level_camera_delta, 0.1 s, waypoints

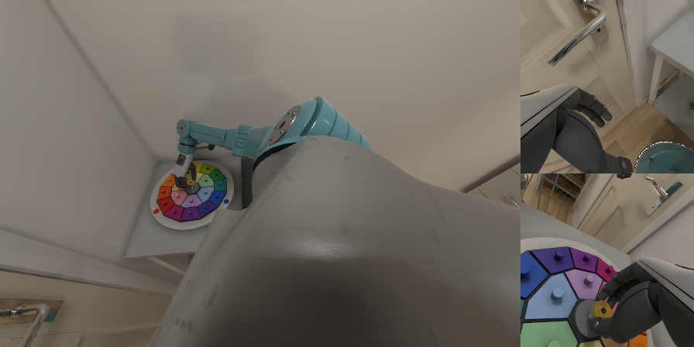R -291 593 422, 0 100 0, -45 0 -89, 21, tips 15 28 124, 24 64 125, 6 65 125. L -296 499 -98, 44 88 18, 90 -44 -5, 60, tips 15 -9 124, 21 -84 125, 4 -84 125. Base. Head -73 52. Camera 671, 0 78 62, 100 0 0

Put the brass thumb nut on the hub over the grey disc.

R496504499500501500485t500514496i499495498m500492498 L500500500500500501501t500500500i500500500m500500500 B500500501 E502500
